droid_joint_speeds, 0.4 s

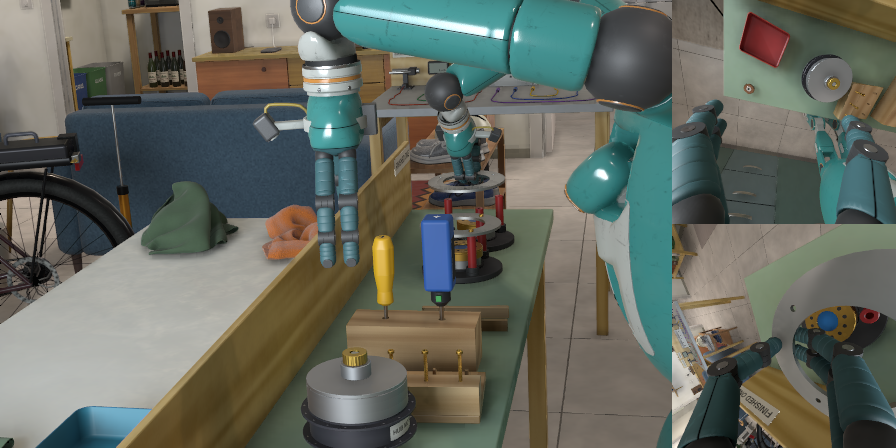R joints 78 104 -94 103 70 -87 -48, 296 -655 148, -24 -58 -78, 27 73 -63, 9, tips 0 -11 144, 12 15 146, -12 15 147. L joints 106 83 -81 82 -73 100 -67, 477 401 330, -1 0 -100, 0 -100 0, 126, tips 0 75 145, 12 -74 147, -12 -74 147. Torso joints 481. Base. Camera 385 1496 637, 9 -96 -26, -100 -7 -7

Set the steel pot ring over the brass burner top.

[-0.20, 0.09, -0.09, -0.10, -0.16, 0.46, -0.23, 1.00, 0.000, 0.000, 0.000, 0.000, 0.000, 0.000, 0.000, 0.000, 0.000, 0.00, 0.00, 0.00, 0.00, 0.00, 0.00, 0.00, 0.00, 0.000, 0.000, 0.000, 0.000, 0.000, 0.000, 0.000, 0.000, 0.000, 0.000, 0.000, 0.000, 0.000]
